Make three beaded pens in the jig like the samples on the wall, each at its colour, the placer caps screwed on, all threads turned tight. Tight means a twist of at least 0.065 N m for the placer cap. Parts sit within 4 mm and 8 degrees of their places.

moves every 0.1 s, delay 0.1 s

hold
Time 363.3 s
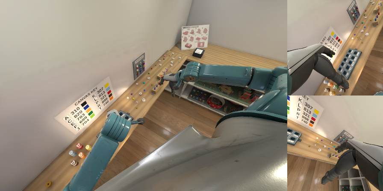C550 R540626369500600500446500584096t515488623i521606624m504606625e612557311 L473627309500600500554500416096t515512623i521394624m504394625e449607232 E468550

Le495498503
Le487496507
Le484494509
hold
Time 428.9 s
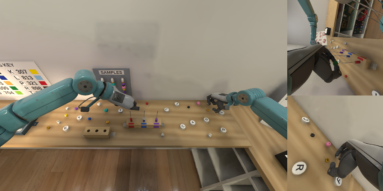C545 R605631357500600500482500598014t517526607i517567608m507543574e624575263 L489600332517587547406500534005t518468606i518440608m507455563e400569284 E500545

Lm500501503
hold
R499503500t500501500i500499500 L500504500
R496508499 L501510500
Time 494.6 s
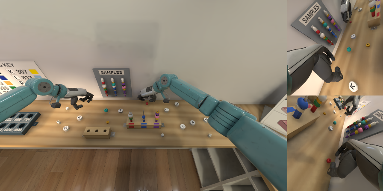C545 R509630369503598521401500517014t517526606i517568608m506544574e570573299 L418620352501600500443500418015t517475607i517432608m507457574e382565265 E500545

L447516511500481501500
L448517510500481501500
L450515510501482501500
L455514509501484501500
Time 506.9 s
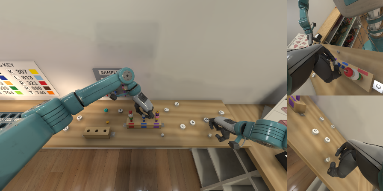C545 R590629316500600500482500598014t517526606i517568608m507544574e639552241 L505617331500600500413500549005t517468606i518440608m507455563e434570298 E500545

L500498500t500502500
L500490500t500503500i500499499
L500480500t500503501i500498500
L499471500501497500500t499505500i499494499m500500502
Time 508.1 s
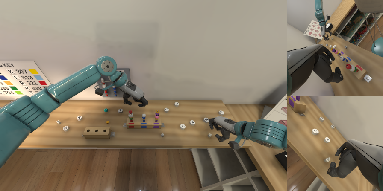C545 R590629316500600500482500598014t517526606i517568608m507544574e639552241 L491602337498600507401497512018t517477607i517430608m507457574e414566294 E500545

L476510510503482500500
L476510510503482500500
L476512510503482501500
L477512510503482501500
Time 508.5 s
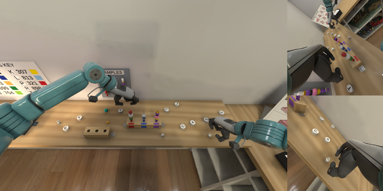C545 R590629316500600500482500598014t517526606i517568608m507544574e639552241 L481607341495599511401497484018t517477607i517430608m507457574e405568288 E500545

L478513510504483500500
L478513510504483500500
L477514509503482500500
L478514509503482500500
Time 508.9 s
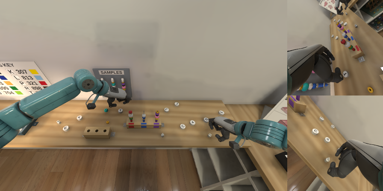C545 R590629316500600500482500598014t517526606i517568608m507544574e639552241 L471613346492599514409498459018t517477607i517430608m507457574e399570282 E500545

L477515510503482501500
L475517511503485501500
L472520512503489500500
L468522514502494500500
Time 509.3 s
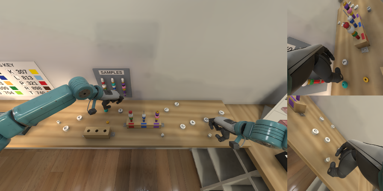C545 R590629316500600500482500598014t517526606i517568608m507544574e639552241 L460620350488598516421500438018t517477607i517430608m507457574e395573277 E500545

L466523514
L472519512
L480513508
L490506504
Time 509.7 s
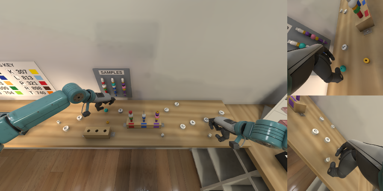C545 R590629316500600500482500598014t517526606i517568608m507544574e639552241 L447628355487598516423501436018t517477607i517430608m507457574e394573275 E500545

hold
hold
hold
hold
L502506499
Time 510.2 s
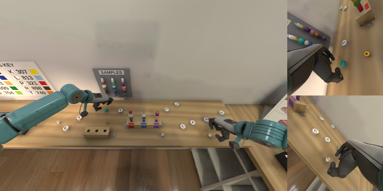C545 R590629316500600500482500598014t517526606i517568608m507544574e639552241 L446629356487598516423501436018t517477607i517430608m507457574e394574274 E500545

L503511498
L503514498
L502514498
L501512498e501502501
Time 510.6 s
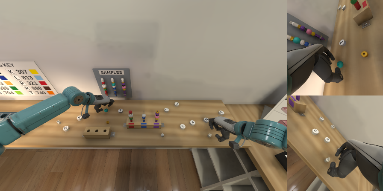C545 R590629316500600500482500598014t517526606i517568608m507544574e639552241 L447635355487598516423500436018t517477607i517430608m507457574e395576274 E500545

L501509499
hold
L500501500
hold
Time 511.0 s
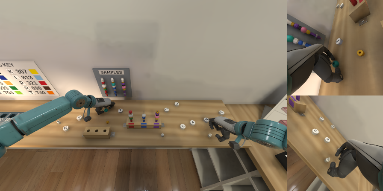C545 R590629316500600500482500598014t517526606i517568608m507544574e639552241 L447637355487598516423501436018t517477607i517430608m507457574e395576274 E500545

hold
Lt501495500i501505500
L500501500
Li500505500
Li500505500
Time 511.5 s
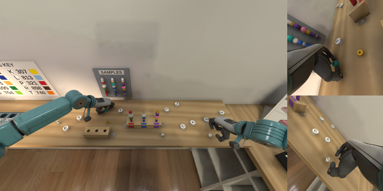C545 R590629316500600500482500598014t517526606i517568608m507544574e639552241 L447637355487598516423500436012t518472607i518435608m507457574e395576274 E500545

Lt500498499i501505500
Lt500498499i501505500
Lt499500499i500501499
Lt500498499i500502498m500500498
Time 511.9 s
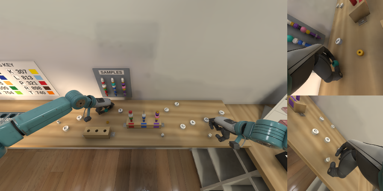C545 R590629316500600500482500598014t517526606i517568608m507544574e639552241 L447637355487598516423501436009t517472606i518438608m507457574e395576274 E500545

Lt500496498i500504497m500500497
L500499500i501504498m500500497
L501491500500502500500t501495498i501506498m500500497
L502483499500505500500m500500497
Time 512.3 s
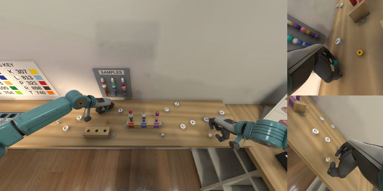C545 R590629316500600500482500598014t517526606i517568608m507544574e639552241 L447634355487598517422501437007t518470606i518438607m507456570e395575274 E500545

L509476496500511500500m500500497
L517473492499516500500m500500497
L524473490499518500500
L529476489500518500500m500500497
